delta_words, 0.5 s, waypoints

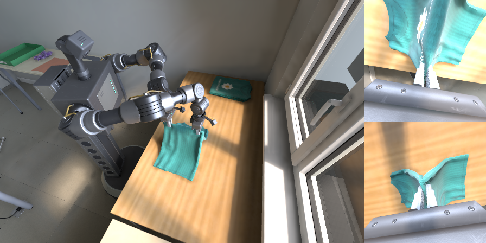R 68 759 591, 0 100 0, -35 0 -94, 8. L -103 759 654, 0 100 0, -35 0 -94, 7. Base. Camera 963, -3 75 66, 100 3 0

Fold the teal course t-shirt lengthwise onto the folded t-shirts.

R up 52 close 1 L up 52 tipaway 0 close 2 B500500500
